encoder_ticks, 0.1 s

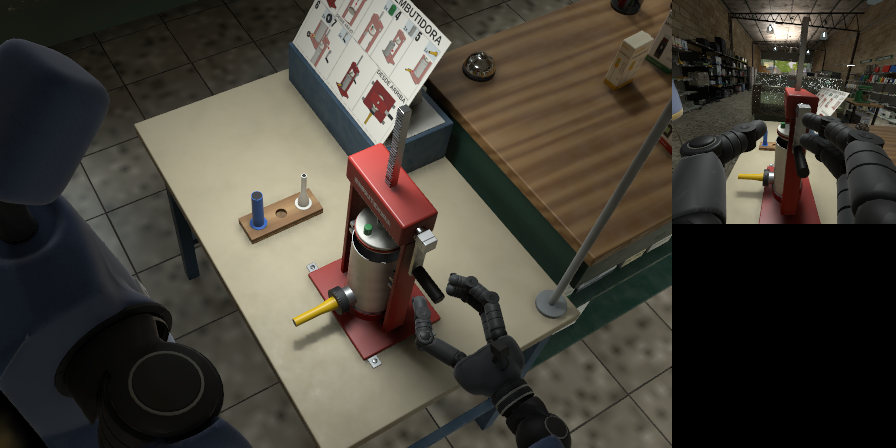R joints 73 95 -95 128 4 46 160, 538 -291 386, 19 98 -2, 98 -19 2, 45, tips 0 -34 177, 15 33 178, -15 33 178. Torso joints 693. Base. Camera -1 -582 1387, 41 41 -81, 76 -64 5
2876,3123,970,3504,2089,2570,3863,45,0,-34,177,15,33,178,-15,33,178,693,0,0,2048

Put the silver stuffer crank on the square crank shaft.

2873,3129,970,3503,2088,2582,3861,45,0,-35,177,15,33,178,-15,32,178,693,0,0,2048
